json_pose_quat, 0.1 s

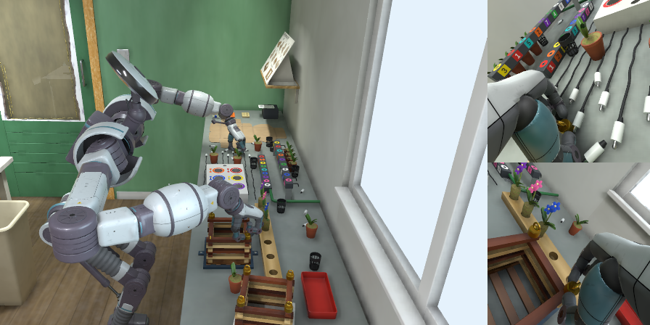R 600 -387 118, 2 -2 -100, 86 51 0, 9, tips 24 37 134, 26 76 135, 9 56 79. L 589 637 -2, 0 -1 -100, -72 70 -1, 14, tips 24 -34 133, 26 -82 134, 9 -54 93. Base. Camera 507 -1596 976, 5 91 -42, 100 -4 3
{"right": {"position": [0.600, -0.387, 0.118], "rotation": [0.011, 0.494, 0.869, -0.003], "gripper": 0.009, "thumb": [0.024, 0.037, 0.134], "index": [0.026, 0.076, 0.135], "middle": [0.009, 0.056, 0.079]}, "left": {"position": [0.589, 0.637, -0.002], "rotation": [0.000, 0.390, -0.921, 0.005], "gripper": 0.014, "thumb": [0.024, -0.034, 0.133], "index": [0.026, -0.082, 0.134], "middle": [0.009, -0.054, 0.093]}, "base": [0.000, 0.000, 0.000]}

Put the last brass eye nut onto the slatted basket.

{"right": {"position": [0.601, -0.386, 0.118], "rotation": [0.011, 0.498, 0.867, -0.003], "gripper": 0.000, "thumb": [0.025, 0.043, 0.131], "index": [0.028, 0.068, 0.132], "middle": [0.009, 0.056, 0.080]}, "left": {"position": [0.589, 0.638, -0.005], "rotation": [0.003, 0.390, -0.921, 0.002], "thumb": [0.024, -0.033, 0.134], "index": [0.025, -0.083, 0.136]}}
